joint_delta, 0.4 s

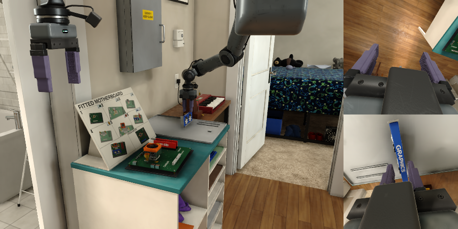R joints 10 37 26 46 -63 -59 -57, 359 -634 878, 0 0 -100, 98 -18 0, 32. L joints 127 63 -133 105 -77 13 128, 450 418 1219, 0 0 -100, 0 -100 0, 94. Torso joints 630. Base. Camera 65 946 1321, 23 -93 -28, -97 -24 0

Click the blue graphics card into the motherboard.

R496497497506503502499500 B500500500
